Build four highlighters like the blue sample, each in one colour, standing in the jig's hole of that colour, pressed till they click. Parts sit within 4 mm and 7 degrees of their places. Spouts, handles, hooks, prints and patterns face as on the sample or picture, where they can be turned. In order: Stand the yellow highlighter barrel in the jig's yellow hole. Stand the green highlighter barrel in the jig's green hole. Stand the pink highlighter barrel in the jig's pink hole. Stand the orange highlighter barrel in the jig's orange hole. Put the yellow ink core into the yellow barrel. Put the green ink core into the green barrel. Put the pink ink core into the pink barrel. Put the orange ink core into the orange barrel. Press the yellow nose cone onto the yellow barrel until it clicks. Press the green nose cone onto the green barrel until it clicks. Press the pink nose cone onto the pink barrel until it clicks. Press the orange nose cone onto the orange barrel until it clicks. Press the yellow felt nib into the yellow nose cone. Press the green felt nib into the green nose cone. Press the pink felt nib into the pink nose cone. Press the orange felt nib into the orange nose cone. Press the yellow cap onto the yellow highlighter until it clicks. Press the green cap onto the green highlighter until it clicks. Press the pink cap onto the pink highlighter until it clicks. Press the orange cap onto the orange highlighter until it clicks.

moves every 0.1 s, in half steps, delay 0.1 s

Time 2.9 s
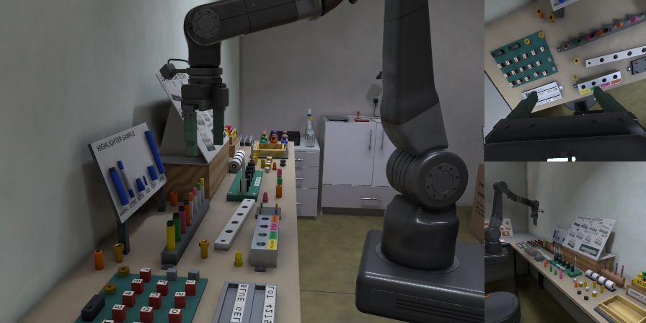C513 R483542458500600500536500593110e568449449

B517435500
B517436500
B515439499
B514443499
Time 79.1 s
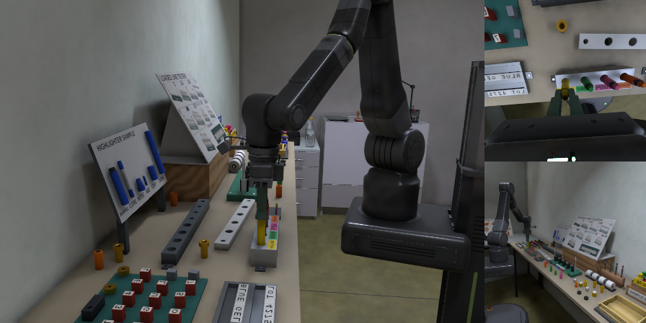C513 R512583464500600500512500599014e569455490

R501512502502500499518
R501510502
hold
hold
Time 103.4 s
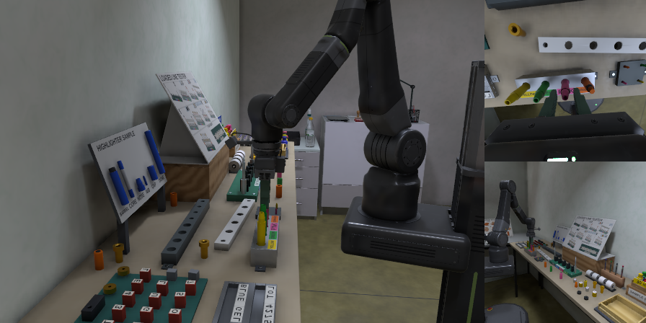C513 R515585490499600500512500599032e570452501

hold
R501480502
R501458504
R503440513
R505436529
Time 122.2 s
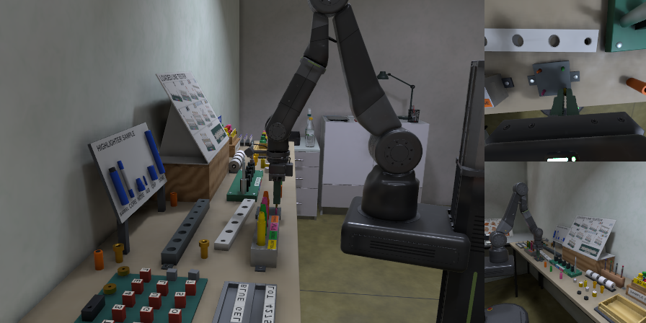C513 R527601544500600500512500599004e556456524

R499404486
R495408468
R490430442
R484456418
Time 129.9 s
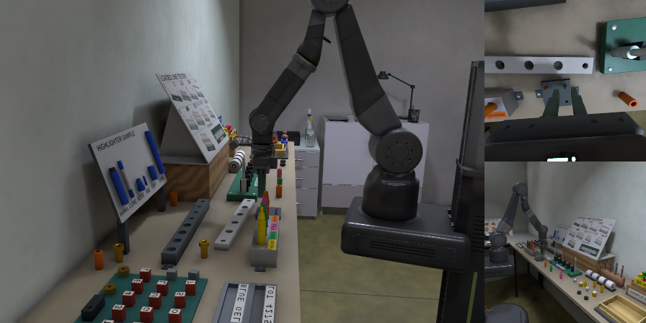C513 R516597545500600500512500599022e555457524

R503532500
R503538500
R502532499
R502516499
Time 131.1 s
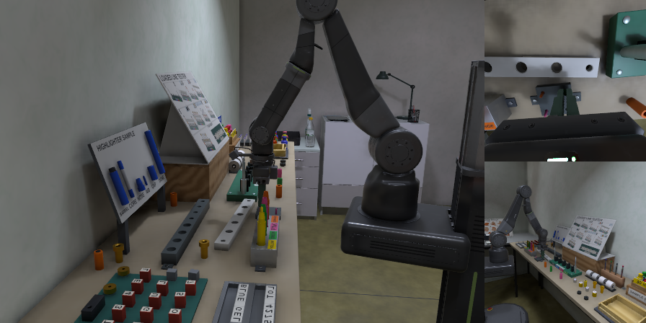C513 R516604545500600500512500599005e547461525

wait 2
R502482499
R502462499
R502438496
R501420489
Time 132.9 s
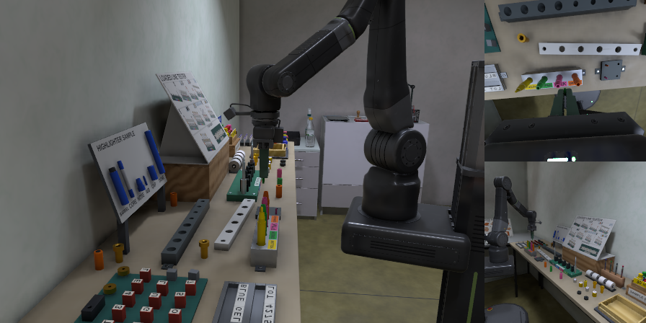C513 R515567493500600501512499599004e583448509

R498504426
R498530446
R498538471498500501500
R499534493
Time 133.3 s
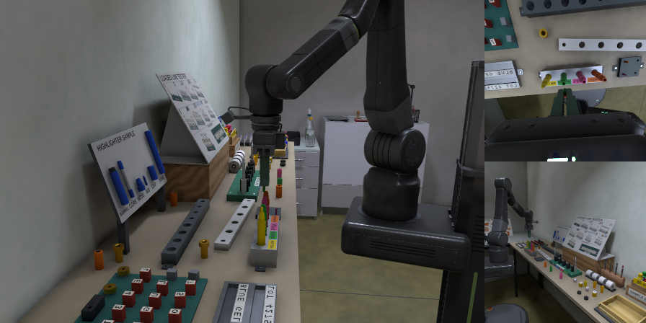C513 R514569478500600501512499599004e580449503

R501520502
hold
hold
hold
R501508502
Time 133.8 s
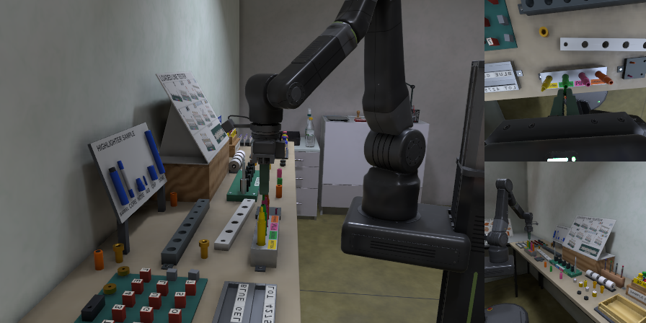C513 R514573477500600500512500599004e577450500

R501518504
R500522503
R501522502
R501524502
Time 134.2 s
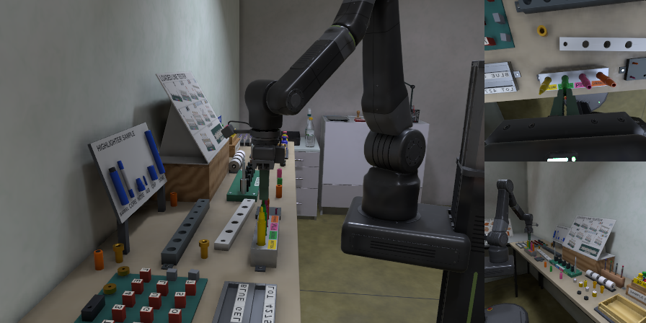C513 R514577477500600500512500599004e575451499

R501528502
R501528502
R504534502
R504536502
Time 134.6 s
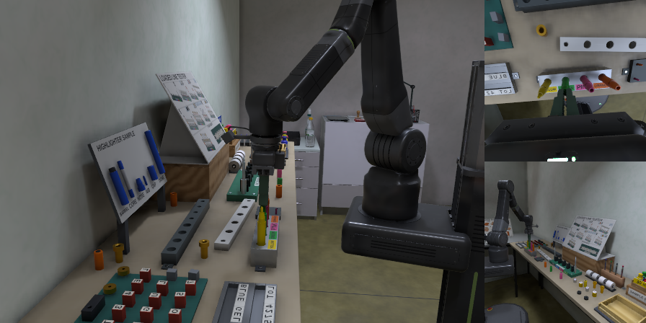C513 R514579477499600500512500599004e572452497

R502532503
R502518503
R502504503
R502492503
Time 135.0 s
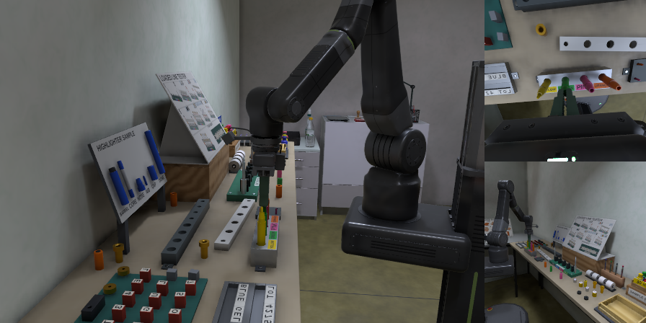C513 R514580477499600500512500599004e572452497

R501482502
R501484502
hold
R501498502
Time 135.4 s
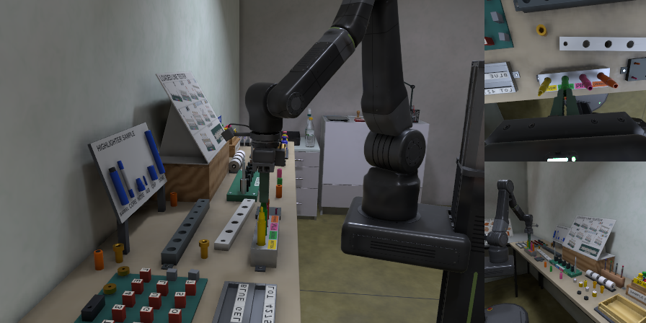C513 R514578477500600500512500599004e574452498

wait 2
R501506502
R501512502500500500518
hold
R501502502
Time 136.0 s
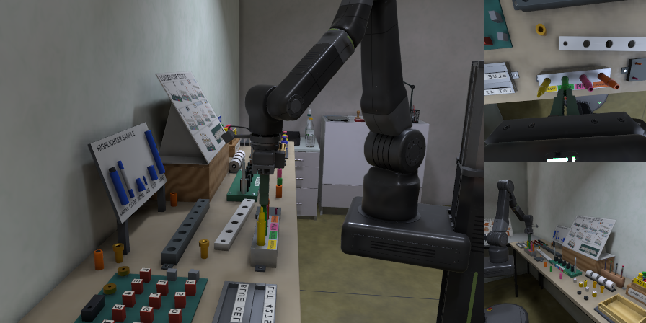C513 R514579477500600500512500599004e573452498

hold
hold
hold
R501480502
R502462506
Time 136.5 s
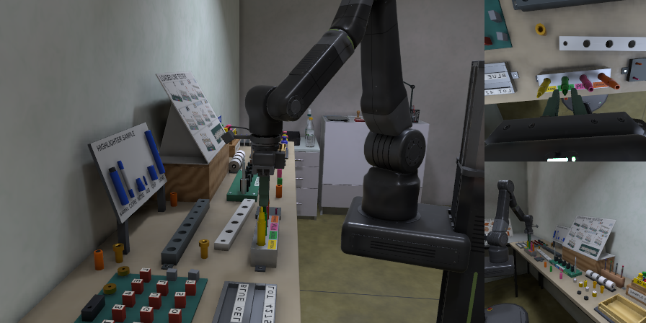C513 R514579477500600500512500599022e573452498

R507464525
R511478550
R518494578
R524508598
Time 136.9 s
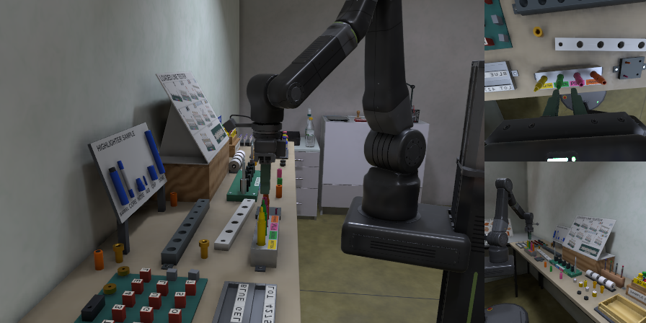C513 R515573483500600500512500599022e579449503

R525512607
R525512610
R525512610
R525516607
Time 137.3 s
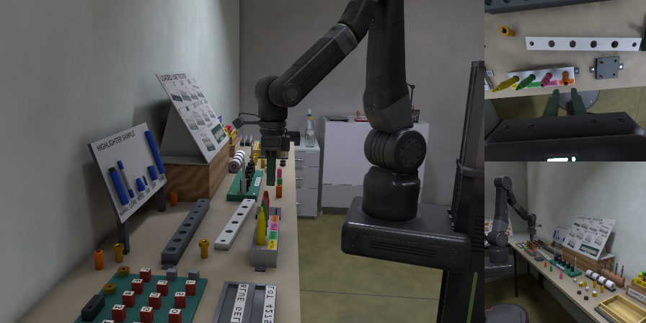C513 R520575505500600500512500599022e583448511

R524528603
R521544592
R513566566
R507582535
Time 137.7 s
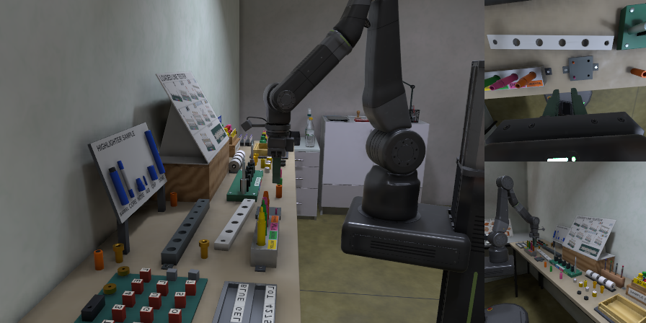C513 R525581528500600499512501599022e580448516

R503570513
R502546503
R501522502
hold
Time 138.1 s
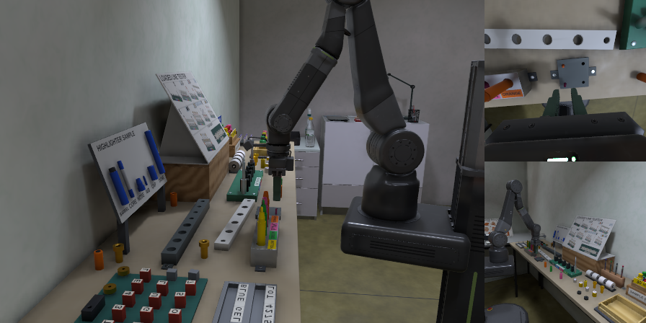C513 R526595532500600500512500599022e563453517

hold
hold
R502516499
R502532499
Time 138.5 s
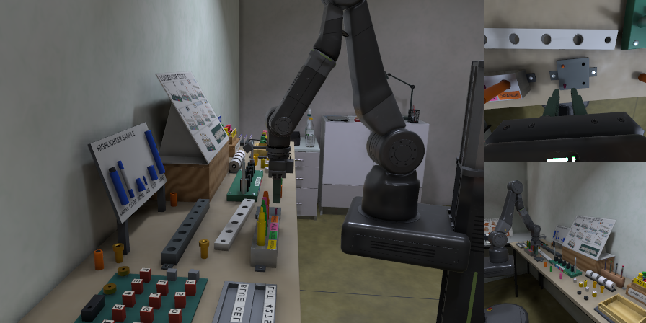C513 R526596532500600500512500599022e562454517

R500536500
R500532500
R500518500
hold
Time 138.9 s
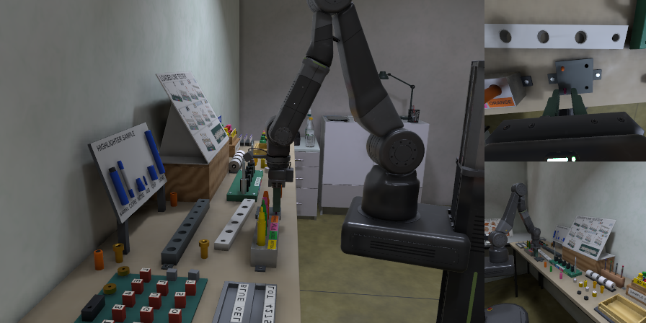C513 R526604532500600500512500599022e553458516

R503500500
R503500500500500500478
hold
hold
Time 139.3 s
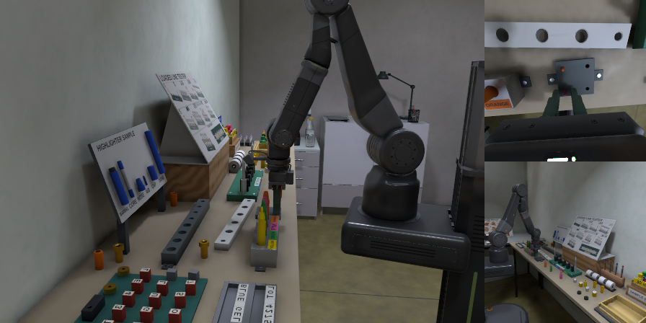C513 R526604532500600500512500599022e552458516

hold
hold
hold
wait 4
R500482500
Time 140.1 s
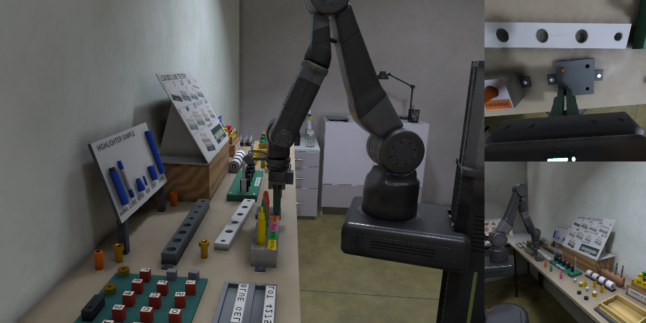C513 R526604532500600500512500599004e552458516

R500464500
R502440499
R502422496
R498412484
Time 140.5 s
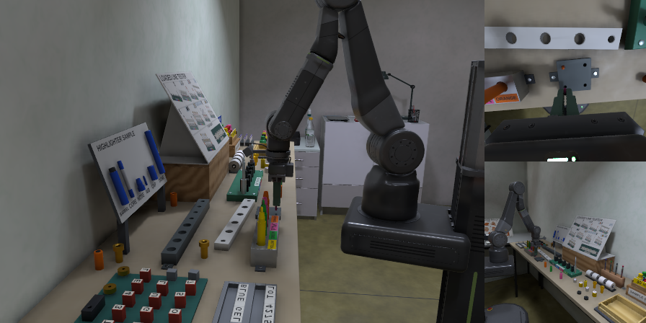C513 R526597532500600500512500599004e561454517

R491414466
R486430440
R481450421
R478462413
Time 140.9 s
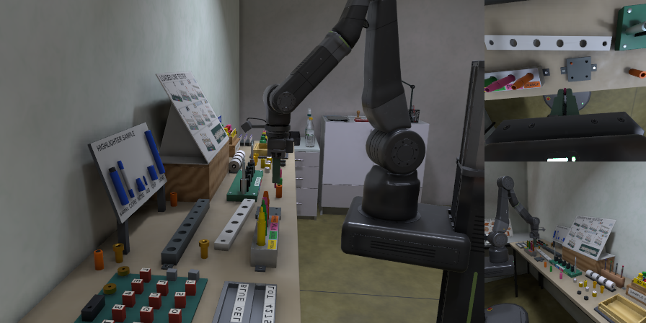C513 R524579524500600501512499599004e581448515

R475468410
R476470407
R477474409
R481486421
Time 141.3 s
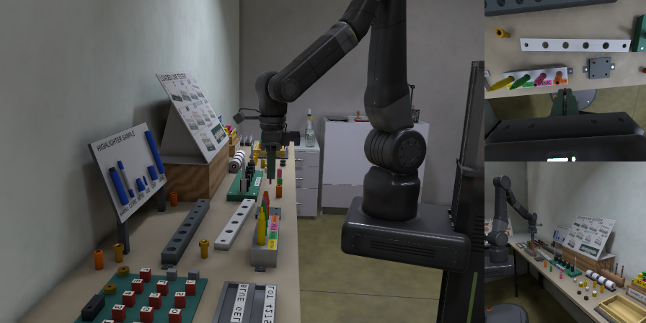C513 R519571505500600501512499599004e585447511

R484500437
R490514462
R496524485
R499518498
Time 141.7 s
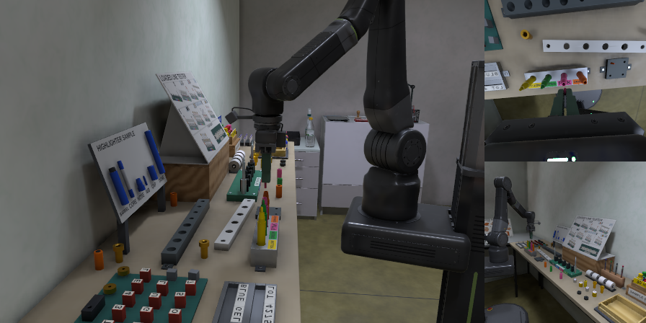C513 R516571490500600501512499599004e580449506

hold
hold
hold
R501510502
R501518502
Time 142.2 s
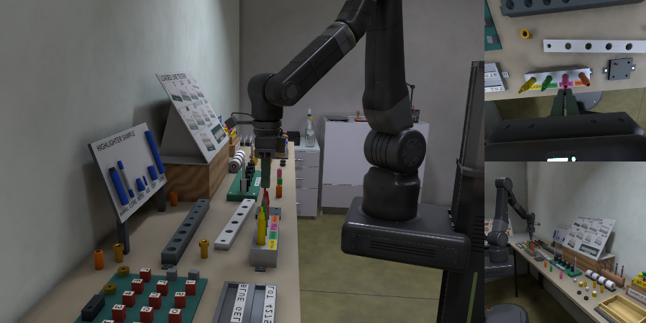C513 R515573490500600500512500599004e579449506

R501522502
R501522502
R501524502
R501528502
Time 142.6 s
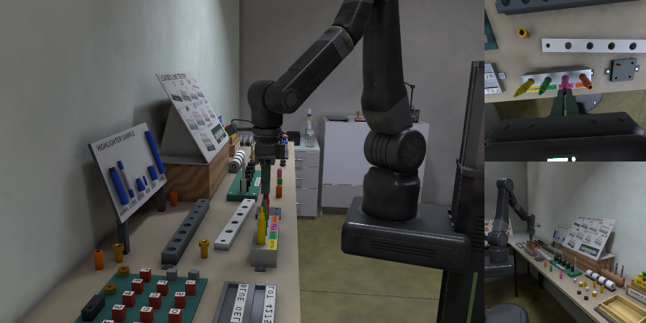C513 R516577490500600500512500599004e576450504

R503528500
R504534502
hold
hold
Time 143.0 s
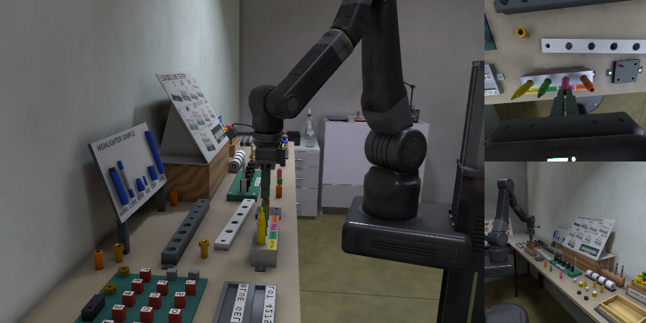C513 R515580490499600500512500599005e574450503

R502518503
R502504503
R501492502
R501484502
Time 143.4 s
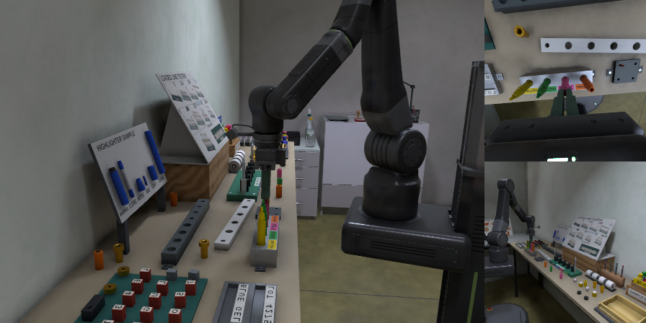C513 R516580490499600500512500599004e574451503

R503484500
R503492500
hold
hold
